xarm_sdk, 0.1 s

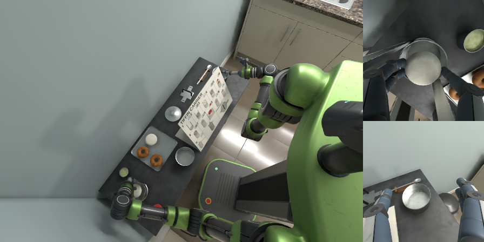R 265 -660 951, 71 -54 -45, -61 -80 0, 126, tips 0 -75 146, 12 74 147, -12 74 147. L 594 218 870, 0 0 -100, 49 -87 0, 67, tips 0 42 145, 12 -42 147, -12 -42 147. Base. Camera 296 161 1937, 15 -35 -92, -95 -31 -4
right.set_servo_cartesian([265.2, -660.2, 951.1, 179.5, -63.2, -36.8])
right.set_gripper_position(850)
right.move_thumb(0.0, -74.9, 145.6)
right.move_index(11.5, 73.7, 146.7)
right.move_middle(-11.5, 73.7, 146.7)
left.set_servo_cartesian([594.0, 218.3, 870.4, -179.9, 0.1, 29.7])
left.set_gripper_position(454)
left.move_thumb(0.0, 42.3, 145.2)
left.move_index(11.5, -41.8, 146.6)
left.move_middle(-11.5, -42.5, 146.8)
base.move(0.0, 0.0, 0.0)

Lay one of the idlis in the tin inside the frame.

right.set_servo_cartesian([265.2, -660.2, 951.2, 179.6, -63.2, -36.9])
right.move_thumb(0.0, -74.8, 145.6)
right.move_index(11.5, 73.6, 146.8)
right.move_middle(-11.5, 73.6, 146.8)
left.set_servo_cartesian([592.9, 218.2, 866.9, -180.0, 0.0, 29.6])
left.set_gripper_position(357)
left.move_thumb(0.0, 34.7, 144.6)
left.move_index(11.5, -35.0, 146.3)
left.move_middle(-11.5, -36.0, 146.6)
